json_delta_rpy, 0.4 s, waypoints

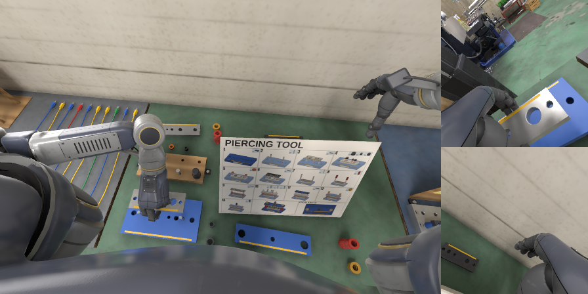R 432 -300 326, 0 0 -100, 100 0 0, 96, tips 15 -12 123, 21 106 124, 4 106 125, -13 107 122, -28 104 102. L 193 211 122, 0 0 -100, 100 6 0, 50, tips 16 -15 124, 24 -80 125, 7 -80 126, -10 -43 56, -22 -42 51. Base. Head 8 62. Camera 97 9 693, 46 7 -88, 14 -99 0

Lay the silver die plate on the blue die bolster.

{"right": {"position": {"x": 0.1, "y": -0.1, "z": 0.0}, "rotation": {"roll": 0.0, "pitch": -0.1, "yaw": 0.0}}, "left": {"position": {"x": -32.7, "y": 3.5, "z": -25.7}, "rotation": {"roll": -0.1, "pitch": 0.5, "yaw": -2.0}, "grip": 0.37, "thumb": {"thumb_x": 1.6, "thumb_y": -32.1, "thumb_z": -8.0}, "index": {"index_x": -1.7, "index_y": 16.6, "index_z": -2.9}, "middle": {"middle_x": -0.7, "middle_y": 16.6, "middle_z": -4.4}, "ring": {"ring_x": -0.2, "ring_y": -0.3, "ring_z": -0.2}, "little": {"little_x": 0.4, "little_y": 0.1, "little_z": 0.0}}}
